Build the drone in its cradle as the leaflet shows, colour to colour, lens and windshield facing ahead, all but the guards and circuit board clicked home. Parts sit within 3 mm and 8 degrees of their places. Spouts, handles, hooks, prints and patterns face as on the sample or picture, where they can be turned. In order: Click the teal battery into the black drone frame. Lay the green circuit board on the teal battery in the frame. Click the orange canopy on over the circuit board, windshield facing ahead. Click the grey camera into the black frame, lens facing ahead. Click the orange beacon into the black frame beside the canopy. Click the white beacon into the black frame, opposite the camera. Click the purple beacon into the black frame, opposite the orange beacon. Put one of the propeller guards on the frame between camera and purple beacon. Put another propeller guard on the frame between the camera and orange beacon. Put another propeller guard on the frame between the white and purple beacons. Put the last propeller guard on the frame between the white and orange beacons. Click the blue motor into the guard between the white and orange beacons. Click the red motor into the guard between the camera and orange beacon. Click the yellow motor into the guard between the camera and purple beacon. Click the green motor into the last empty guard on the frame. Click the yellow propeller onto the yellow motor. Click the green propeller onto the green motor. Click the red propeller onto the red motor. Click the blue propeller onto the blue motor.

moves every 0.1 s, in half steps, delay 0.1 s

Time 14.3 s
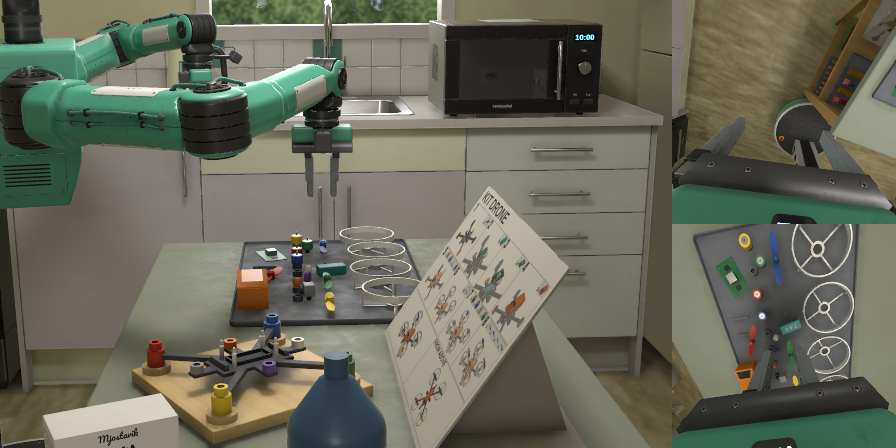C514 R493602702500600500600500503032e454555618 L422587821500600501525501403110e361544890

R501518497500538500500
R501518497500538500500e500504500
R501518497500538500500e501502502
R502518499499538498500e503506501
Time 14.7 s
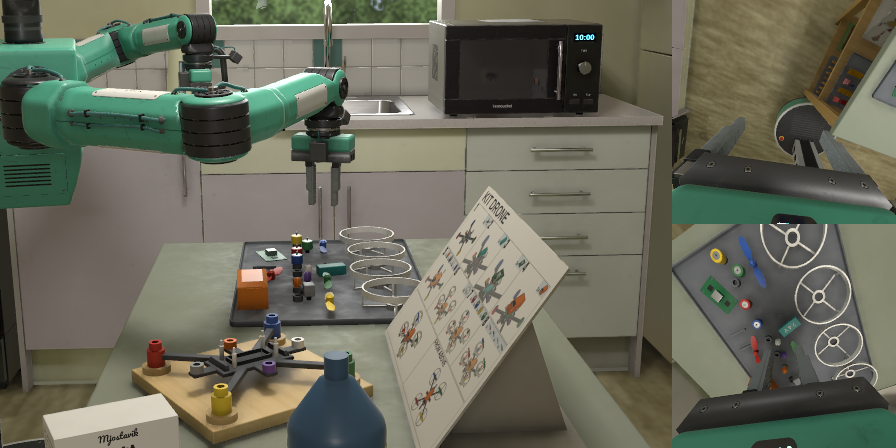C514 R494606702500600500597500474032e454557617 L422587821500600501525501403110e361544890

R502518499499536498500e502508503
R500518500500536500500e501508502
R500516500502538499500
R501518497500538500500
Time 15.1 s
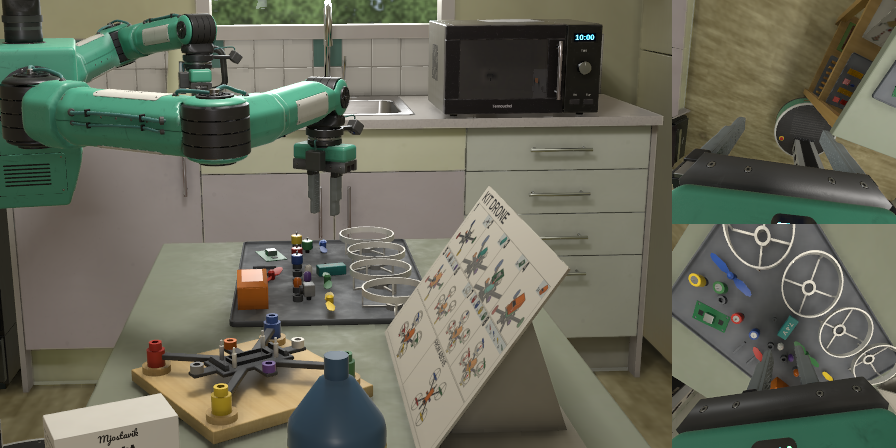C514 R494611702500600499585500448032e454558618 L422587821500600501525501403110e361544890

R501518497500538500500
R502518499500538500500
R502518499499538498500
R502518499499538498500
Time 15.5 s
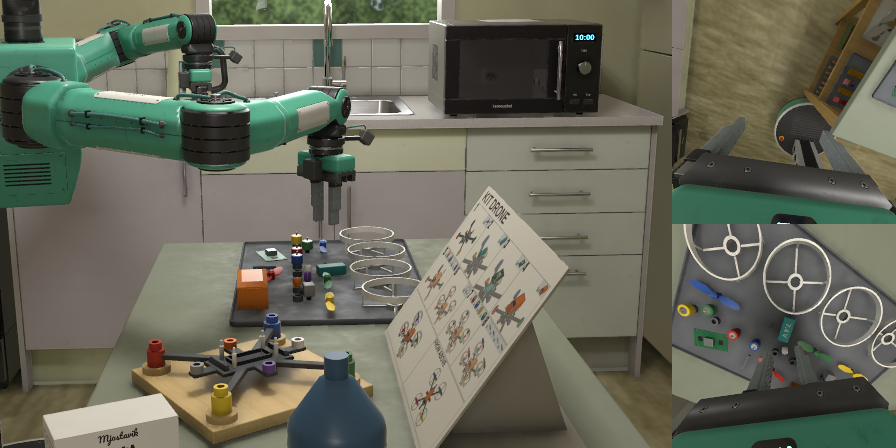C514 R495614701500600500570500428032e454560618 L422587821500600501525501403110e361544890

R501518497500538500500
R501518497500538500500
R501518497502536499500
R502516499501530497500
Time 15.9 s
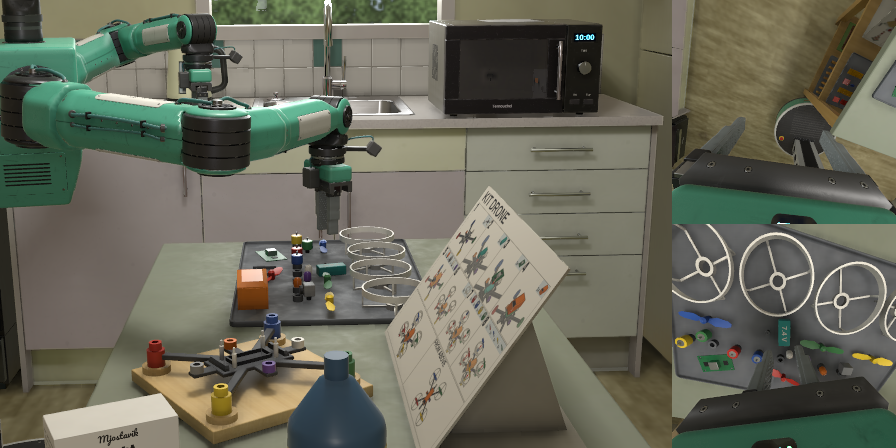C514 R495619701500600500546500411032e454562618 L422587821500600501525501403110e361544890

R500512500499520498500
hold
R499500498
hold
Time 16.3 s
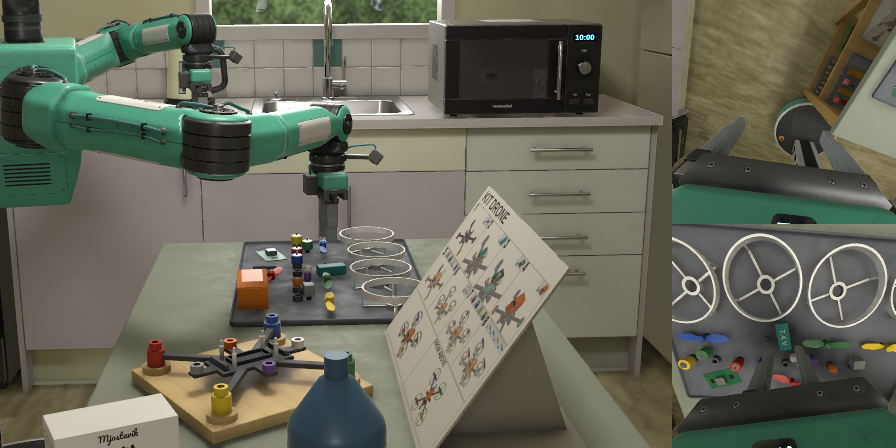C514 R496622701500600500528500404032e454563618 L422587821500600501525501403110e361544890

hold
R503512501
R506528501
R503542501e503510505
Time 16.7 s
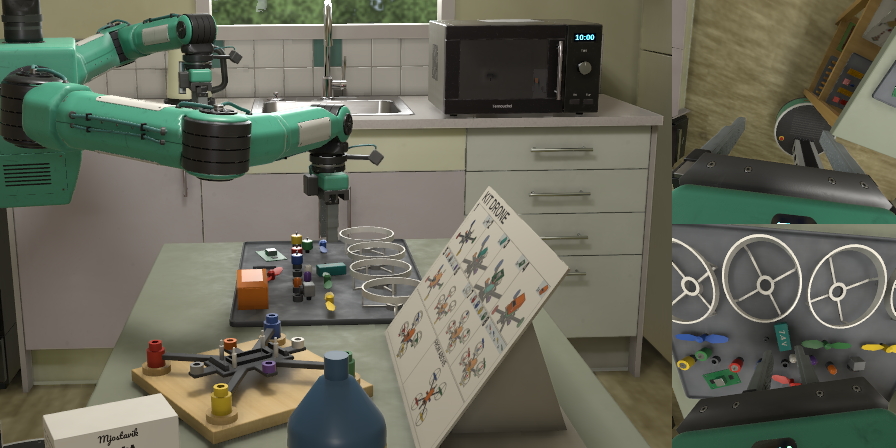C514 R496623701500600500528500404032e454564618 L422587821500600501525501403110e361544890

R500546500
R499546498
R497542499
R497532499
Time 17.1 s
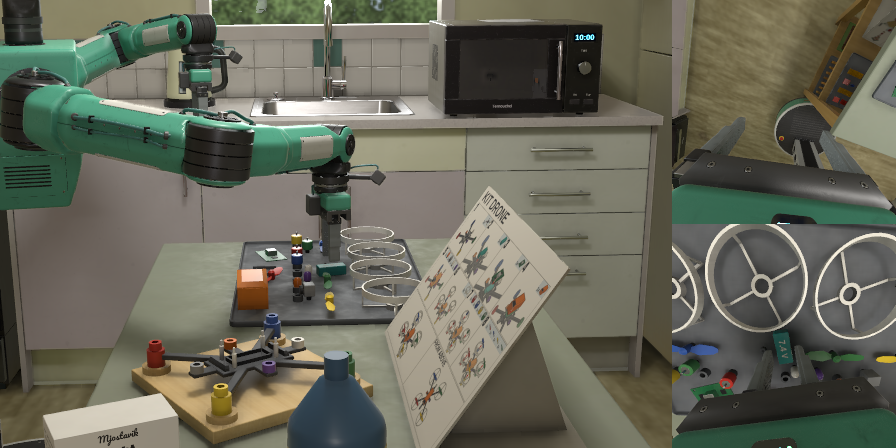C514 R497632701500600500528500404032e454567619 L422587821500600501525501403110e361544890

R498516501
R498506501
hold
R499498498
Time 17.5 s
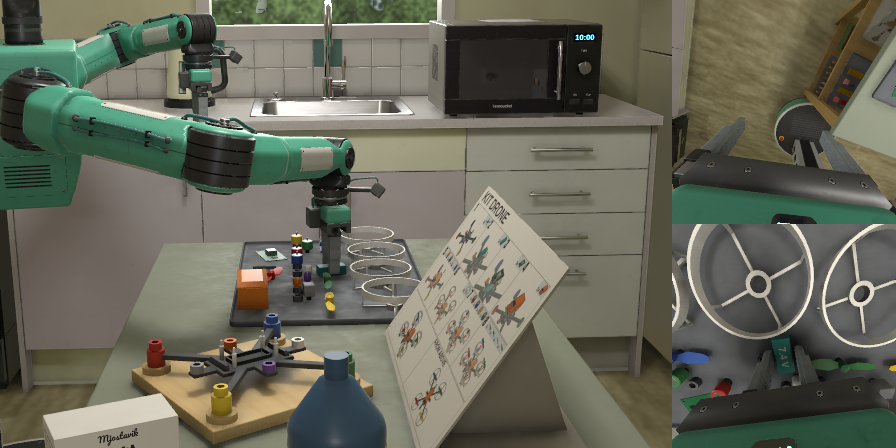C514 R497638701500600500528500404032e454569620 L422587821500600501525501403110e361544890

R499498498500498500480
hold
hold
hold
